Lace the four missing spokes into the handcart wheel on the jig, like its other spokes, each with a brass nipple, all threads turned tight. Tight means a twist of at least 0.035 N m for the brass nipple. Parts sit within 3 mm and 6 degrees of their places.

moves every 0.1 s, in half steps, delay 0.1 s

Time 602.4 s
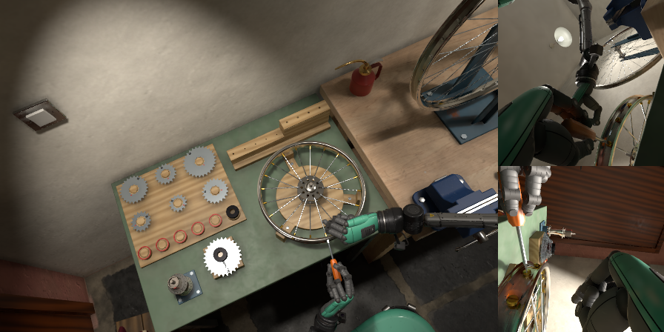C565 R524756317424542550436469429000t521544580i517548625m506544575r490540566l477539560e655718298 L530779289482476595427569503011t515468624i524442625m506443625r490457556l478458550e508752179

L502496501479478582500
L503496500478478590500t503480492i496514494
L500498500477480591500
L500498500476480593500
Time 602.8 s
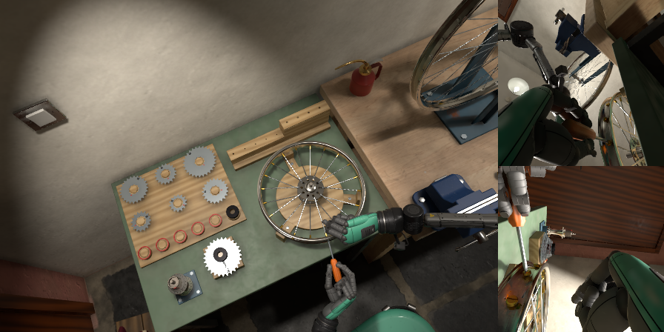C565 R524756317424542550436469429000t521544580i517548625m506544575r490540566l477539560e655718298 L530778289480478596403514483011t515468624i524442625m506443625r490457556l478458550e499746169

L501498498476482593500
L501498498476482593500
L501500498477482594500
L500500500479482592500
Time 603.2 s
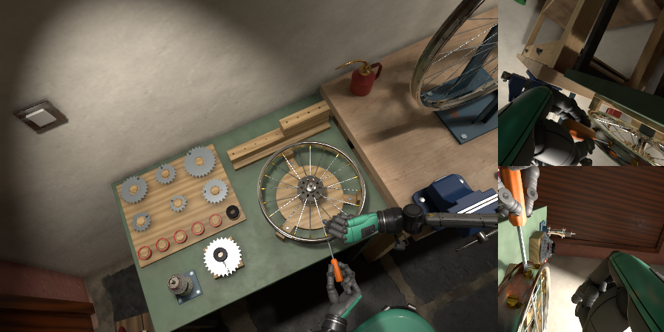C565 R524756317424542550436469429000t521544580i517548625m506544575r490540566l477539560e655718298 L531778289481481596421445473011t517468624i522441625m506443625r490457556l478458550e500745160

L498500499477480591500e572542499
L498500499477478591500t500480493i499514494m501505497
L501500498477478591500
L503500500477480591500
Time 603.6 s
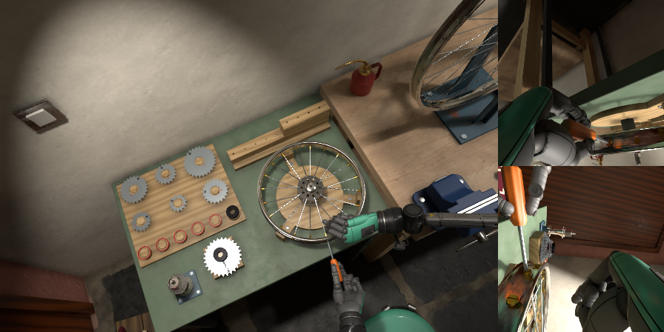C565 R524756317424542550436469429000t521544580i517548625m506544575r490540566l477539560e655718298 L530778289480483597470407478011t517468624i522441625m506443625r490457556l478458550e514753159

L503500500477480594500
L503500500479480592500
L504500501480480588500
L506500502483484572500
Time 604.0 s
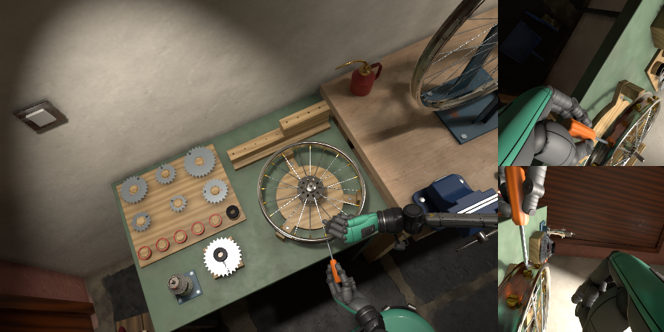C565 R524756317424542550436469429000t521544580i517548625m506544575r490540566l477539560e655718298 L530778289477484596548412497011t515468624i524442625m507442625r490457556l478458550e525759167

L506500500487488552500
L504502495
L505504491501500498500
L503504490503502490500
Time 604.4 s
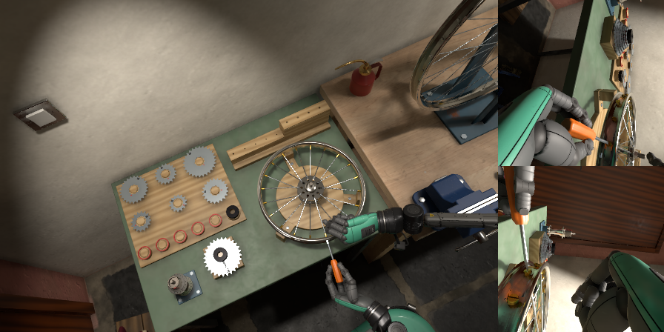C565 R524756317424542550436469429000t521544580i517548625m506544575r490540566l477539560e655718298 L530777289475484596578438510011t515468624i524442625m507442625r490457556l478458550e529760173

L502504491503502487500
L502502494505504478500
L500500497509508465500t504481494
L498500499515514439500
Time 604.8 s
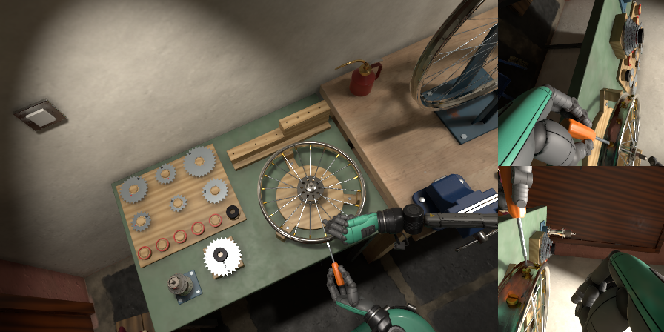C565 R524756317424542550436469429000t521544580i517548625m506544575r490540566l477539560e655718298 L531778287475484596572431508011t514468624i524442625m507442625r490457556l478458550e528760170

L498500499521518415500
L498500499524520405500
L500500500524520402500
L500498500524522402500
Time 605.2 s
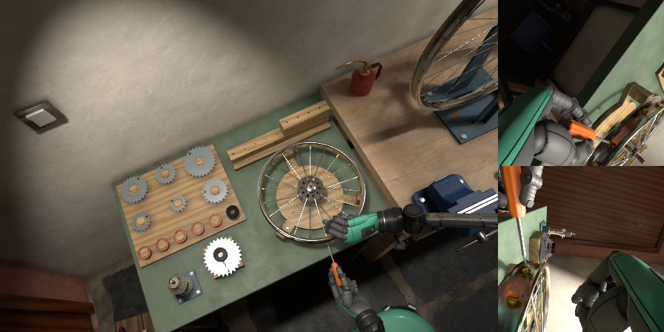C565 R524756317424542550436469429000t521544580i517548625m506544575r490540566l477539560e655718298 L531779287477484596521403489011t515468624i524442625m507442625r490457556l478458550e521757162

L500500500524522402500
L500500500524522402500
L499500502524522402500
L497500500524522402500
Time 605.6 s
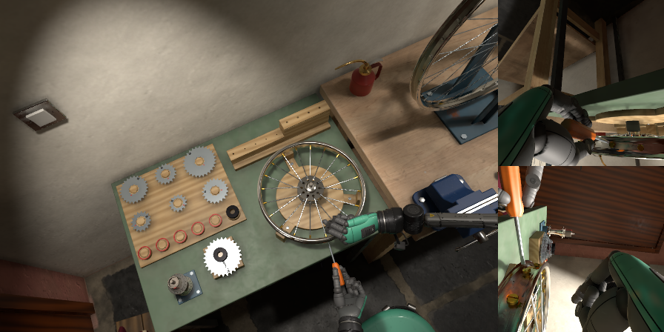C565 R524756317424542550436469429000t521544580i517548625m506544575r490540566l477539560e655718298 L531779287479483596448418474011t515468624i524442625m507442625r490457556l478458550e508749156

L494500500524520402500
L494502500525520403500t504480493i496514495
L497502500525520403500
L499502502525522403500
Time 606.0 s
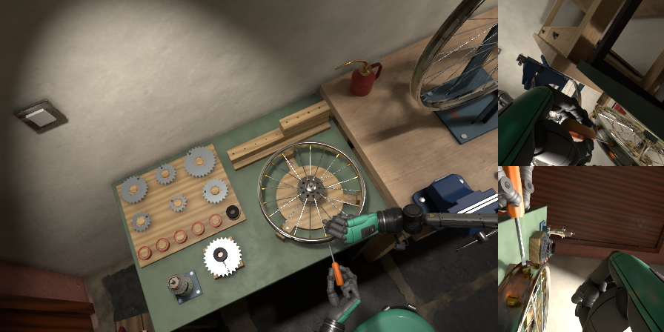C565 R524756317424542550436469429000t521544580i517548625m506544575r490540566l477539560e655718298 L531779287480480596405481476011t515468624i524441625m507442625r490457556l478458550e498744161

L499500502525524403500e529528564
L498500499525526403500
L497500500523524409500
L502500501517516438500
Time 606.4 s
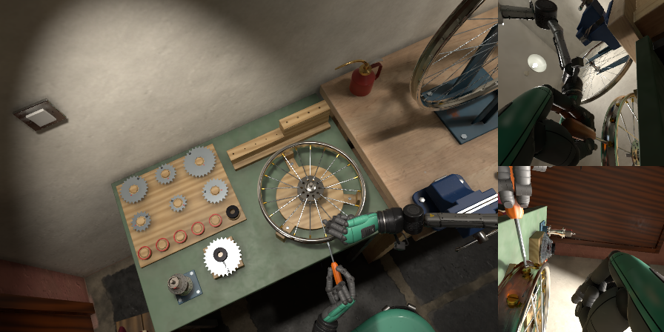C565 R524756317424542550436469429000t521544580i517548625m506544575r490540566l477539560e655718298 L531779287481478596411545493012t516468624i523441625m507442625r490457556l478458550e504750175

L502498504509506468500
L500498503503500487500
hold
hold
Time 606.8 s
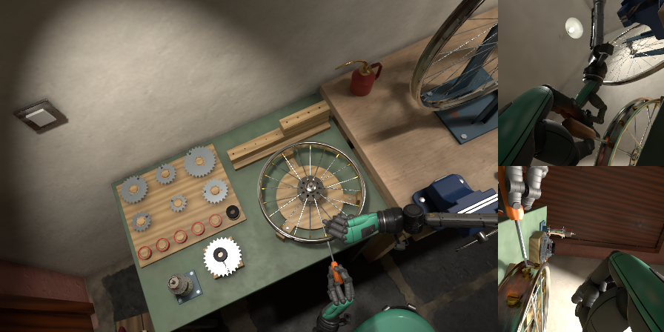C565 R524756317424542550436469429000t521544580i517548625m506544575r490540566l477539560e655718298 L530779287481476595436577507012t516468624i523441625m507442625r490457556l478458550e511753181

hold
L502496501498502496500t502480493i498514495m499506498
L500494503495502490500
L500496503497502492500
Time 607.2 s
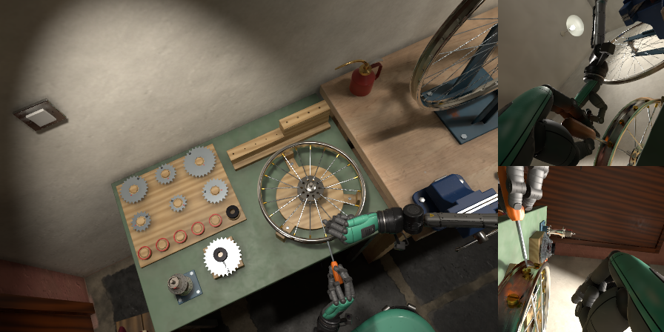C565 R524756317424542550436469429000t521544580i517548625m506544575r490540566l477539560e655718298 L530779288481477596438578506011t516468624i523441626m506442625r490457556l478458550e511753181

hold
hold
hold
L498500499502502501500
L496502499t501480493
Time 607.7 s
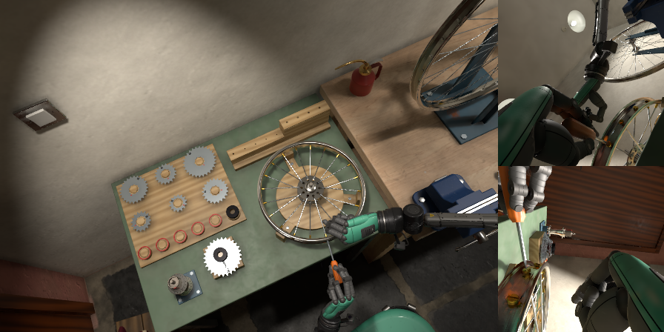C565 R524756317424542550436469429000t521544580i517548625m506544575r490540566l477539560e655718298 L530778288481478596440580506011t516468624i523441626m506443625r490457556l478458550e511753180

L497500500502502501500
L499500502
hold
hold
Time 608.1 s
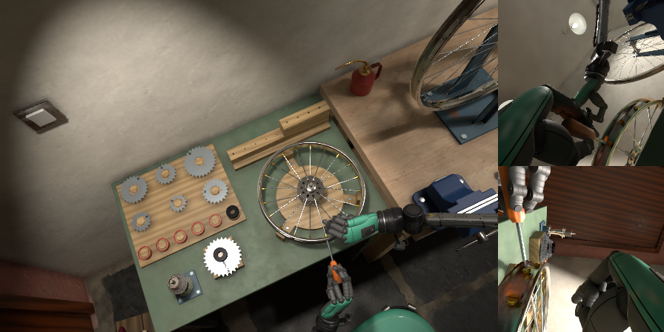C565 R524756317424542550436469429000t521544580i517548625m506544575r490540566l477539560e655718298 L530779288483477596440579508011t515468624i523441626m506442625r490457556l478458550e511753181

L502500501500500503500
hold
L499498502
L499498502499500502500
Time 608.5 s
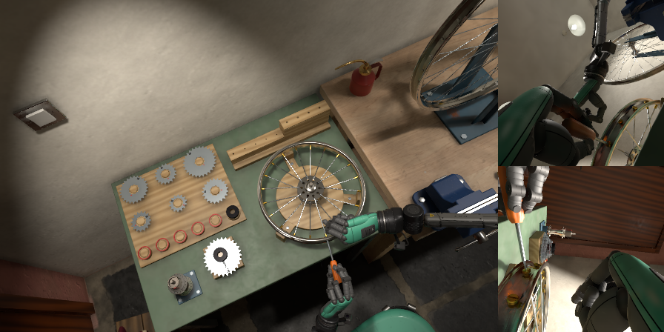C565 R524756317424542550436469429000t521544580i517548625m506544575r490540566l477539560e655718298 L530779288483477596439578508011t515468624i523441626m506442625r490457556l478458550e511753182

L499498502
L499498502499498504500
L499498502499498507500
L500498503498498509500
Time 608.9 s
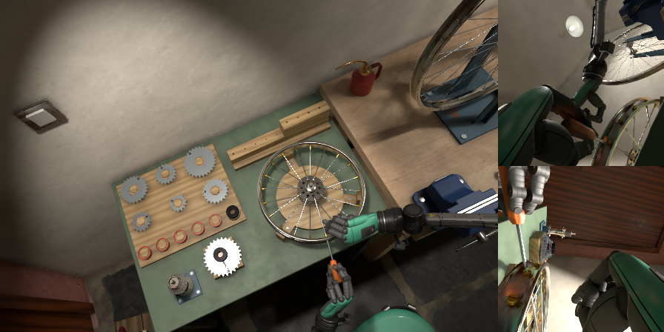C565 R524756317424542550436469429000t521544580i517548625m506544575r490540566l477539560e655718298 L530779288483478596436577507011t515468624i523441626m506442625r490457556l478458550e511753181

L500498503497496516500
L499498504495494522500
L499500502497498516500
hold
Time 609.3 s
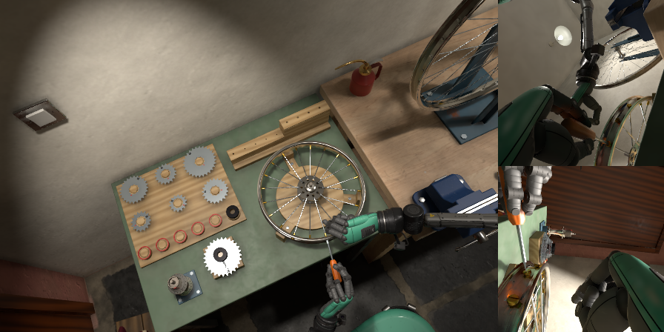C565 R524756317424542550436469429000t521544580i517548625m506544575r490540566l477539560e655718298 L530779288483478596428569503011t515468624i523441626m506442625r490457556l478458550e508752179

L500498503
Lt500480493
hold
hold
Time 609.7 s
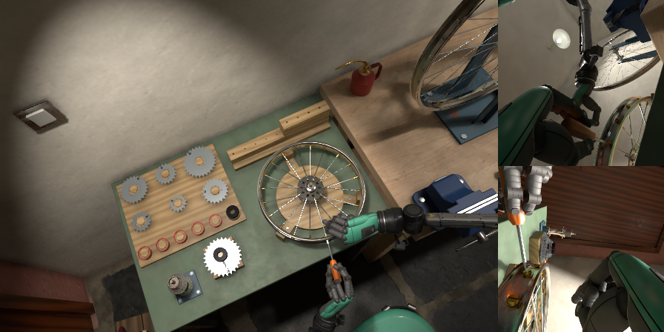C565 R524756317424542550436469429000t521544580i517548625m506544575r490540566l477539560e655718298 L530778289484478596427568503011t515468624i523441626m506442625r490457556l478458550e508751179

L500500500502502491500
L501500498503502481500
L501500498504504480500t504481493m500507497
L500500497504504483500
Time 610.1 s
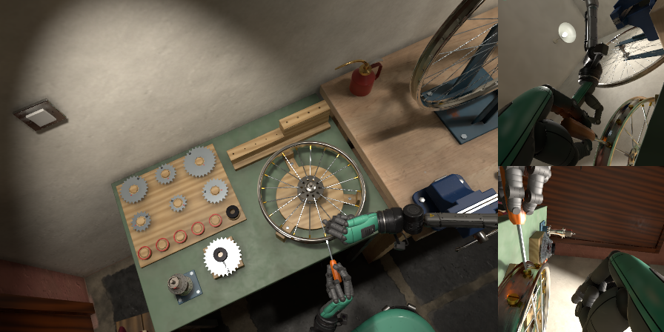C565 R524756317424542550436469429000t521544580i517548625m506544575r490540566l477539560e655718298 L530779288483478596431573505011t513467624i523441625m506442625r490457556l478458550e509752180

L500500497502502489500
L501500498501500496500
hold
hold
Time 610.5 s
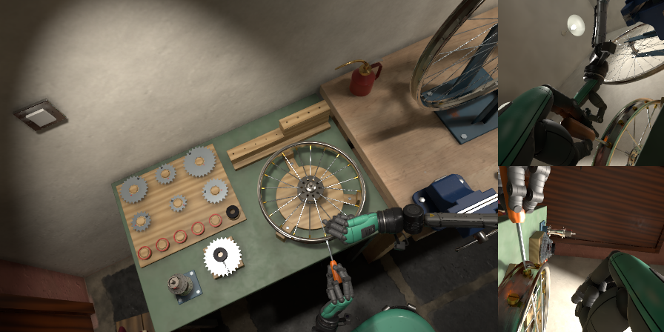C565 R524756317424542550436469429000t521544580i517548625m506544575r490540566l477539560e655718298 L530779288483477596438578507011t513468624i523441625m506442625r490457556l478458550e511753181

L499498502503502497500
L499498502505504497500
L500498500505502497500
L500500500501500498500
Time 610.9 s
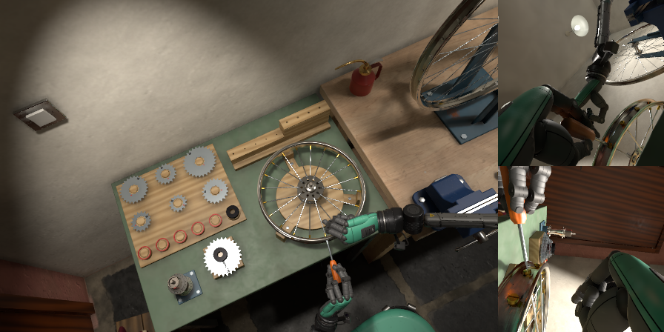C565 R524756317424542550436469429000t521544580i517548625m506544575r490540566l477539560e655718298 L530778288484475596439579510011t513468624i523441625m506442625r490457556l478458550e512753183

Lt505481493
hold
hold
hold
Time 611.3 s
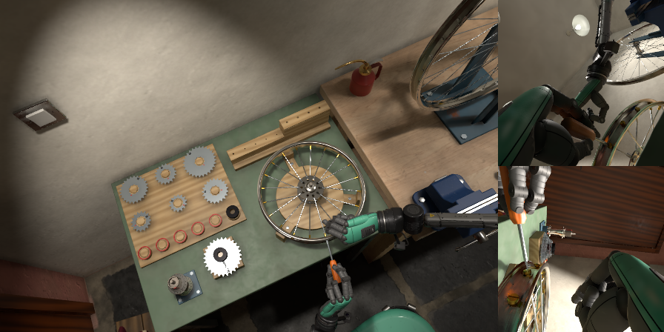C565 R524756317424542550436469429000t521544580i517548625m506544575r490540566l477539560e655718298 L530778288484475595440579510011t514468624i523441626m506442625r490457556l478458550e512753183

L498502499500500497500
hold
L499500502
hold
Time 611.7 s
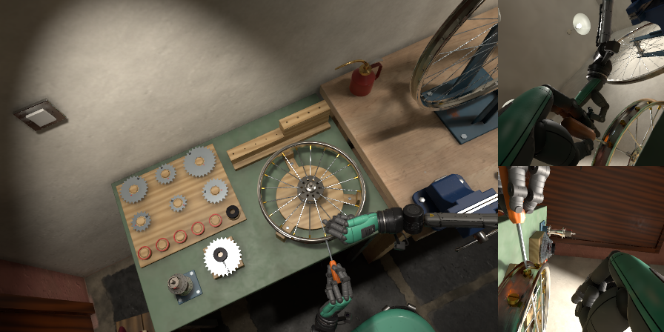C565 R524756317424542550436469429000t521544580i517548625m506544575r490540566l477539560e655718298 L529779288483475595441580510011t515468624i523441626m506442625r490457556l478458550e513754183

hold
L502500501500500503500
L502500501499500504500
hold
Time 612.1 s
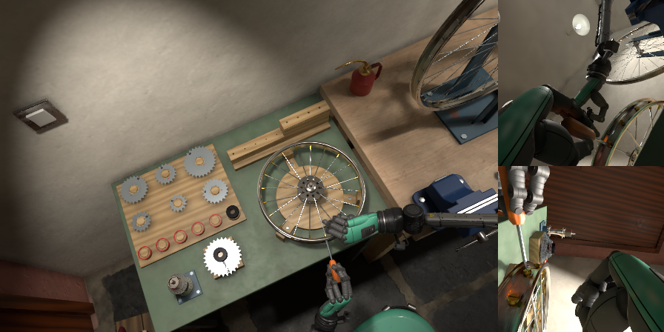C565 R524756317424542550436469429000t521544580i517548625m506544575r490540566l477539560e655718298 L529779289484475595440579510011t515468624i523441626m506442625r490457556l478458550e513754184

L500498500
L499498502500498506500
L499498502498496511500
L499498502496496520500
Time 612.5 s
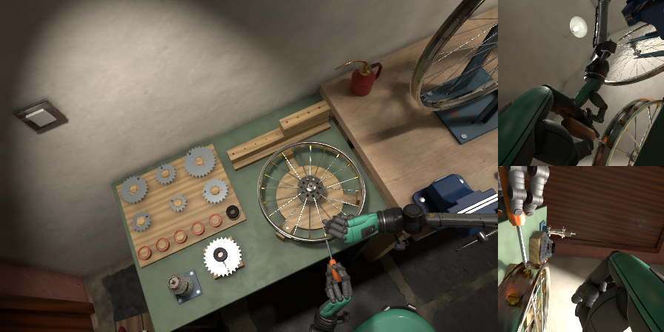C565 R524756317424542550436469429000t521544580i517548625m506544575r490540566l477539560e655718298 L529779289484475595437577509011t515468624i523441626m506442625r490457556l478458550e512753183

L500500500495496522500e477488490
L500500500498498514500
hold
L500498500499500502500
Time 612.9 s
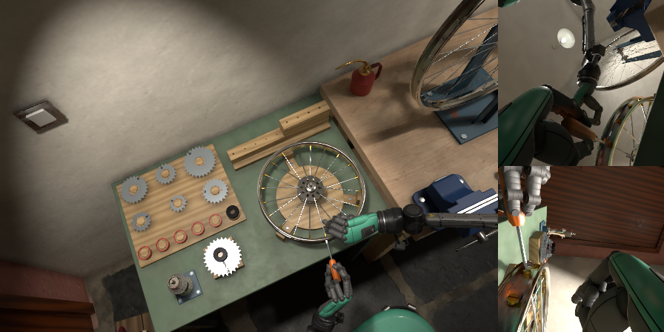C565 R524756317424542550436469429000t521544580i517548625m506544575r490540566l477539560e655718298 L529779289484475596428569506011t515468624i523441626m506442625r490457556l478458550e508751182

hold
hold
L500500500
L500500500500500503500
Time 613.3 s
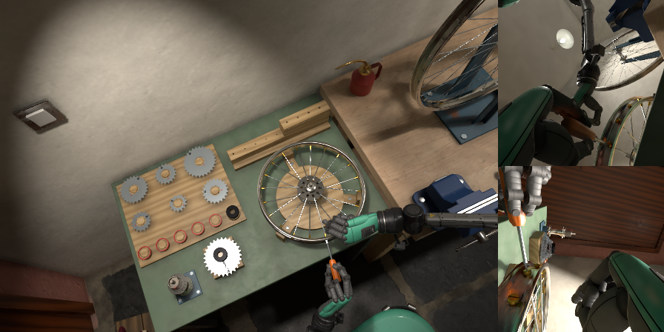C565 R524756317424542550436469429000t521544580i517548625m506544575r490540566l477539560e655718298 L529779289484476596428569506011t515468624i523441626m506442625r490457556l478458550e508751181

L500498500497496519500
L500498500490490539500
L503498500485482564500
L503496500481478581500
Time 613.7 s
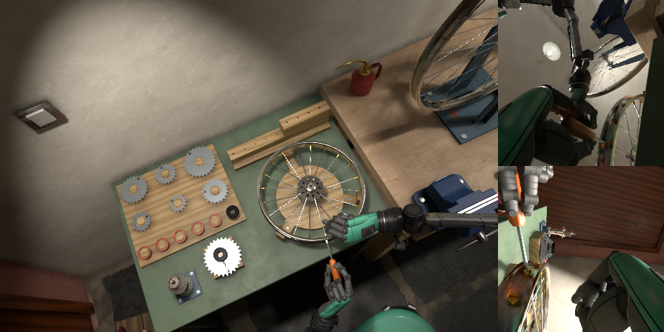C565 R524756317424542550436469429000t521544580i517548625m506544575r490540566l477539560e655718298 L529779289484477596415553498011t515468624i523441626m506442625r490457556l478458550e505750178

L501496498478478590500
L501498498479480592500
L500498500479482592500
L500498500479482592500
